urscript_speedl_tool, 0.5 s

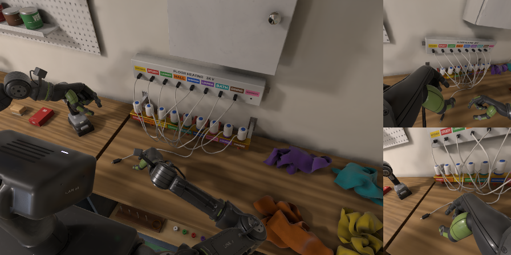R -190 772 565, -70 68 20, 30 3 95, 16, tips 15 25 124, 15 69 125, 6 43 74, -10 40 66, -22 39 59. L -323 576 645, 67 70 -25, -34 -1 -94, 16, tips 15 -25 124, 15 -69 125, 6 -44 74, -10 -40 66, -22 -39 60. Base. Camera 875, 1 72 70, 100 -1 0

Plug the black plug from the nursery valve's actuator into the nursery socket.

speedl(in_tool([0.036, 0.011, 0.143, 0.65, -0.06, -0.70]), a=5) # right
rq_move(213) # right
set_thumb([0.000, 0.000, 0.000]) # right
set_index([0.000, 0.000, 0.000]) # right
set_middle([0.000, 0.000, 0.000]) # right
set_ring([0.000, 0.000, 0.000]) # right
set_little([0.000, 0.000, 0.000]) # right
speedl(in_tool([0.000, -0.001, 0.000, 0.00, 0.00, 0.00]), a=5) # left
rq_move(211) # left
set_thumb([0.000, 0.000, 0.000]) # left
set_index([0.000, 0.000, 0.000]) # left
set_middle([0.000, 0.000, 0.000]) # left
set_ring([0.000, 0.000, 0.000]) # left
set_little([0.000, 0.000, 0.000]) # left
set_base([0.000, 0.000, 0.000])
